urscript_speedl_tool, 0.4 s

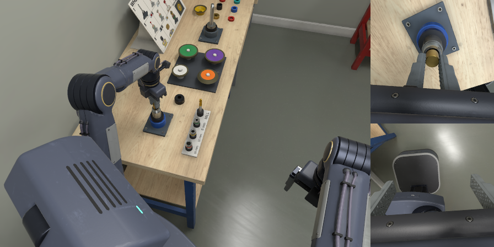R 288 703 258, 0 100 0, 71 0 -71, 110. L -144 890 736, 0 100 0, 71 0 -71, 19. Base. Camera 1030, -2 81 58, 100 3 0

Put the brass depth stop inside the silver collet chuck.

speedl(in_tool([0.000, 0.000, 0.000, 0.00, 0.00, 0.00]), a=5) # right
rq_move(0) # right
speedl(in_tool([0.001, 0.000, 0.022, 0.00, 0.00, 0.00]), a=5) # left
rq_move(230) # left
set_base([0.000, 0.000, 0.000])
